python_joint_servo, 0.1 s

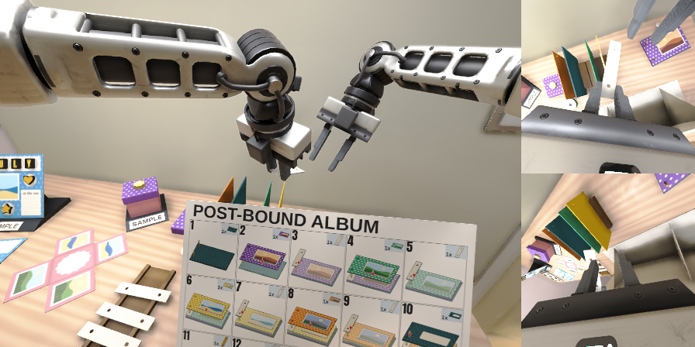R joints 115 33 -115 59 -41 87 59, 542 -186 1064, -9 44 -89, -62 -73 -29, 36. L joints 119 6 -101 85 -83 69 32, 494 -78 1073, 42 -19 -88, -70 -69 -19, 23. Torso joints 376. Base. Camera 130 -9 1274, 87 -8 -49, -9 -100 0
right.servo_j([2.012, 0.574, -2.005, 1.036, -0.708, 1.523, 1.034])
right.gripper.move(0.036)
left.servo_j([2.072, 0.111, -1.763, 1.483, -1.457, 1.200, 0.552])
left.gripper.move(0.023)
torso.move(0.376)
base.move(0.000, 0.000, 0.000)

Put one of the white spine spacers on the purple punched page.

right.servo_j([2.003, 0.447, -1.993, 0.886, -0.679, 1.631, 1.060])
left.servo_j([2.095, -0.023, -1.767, 1.360, -1.448, 1.262, 0.633])
left.gripper.move(0.019)
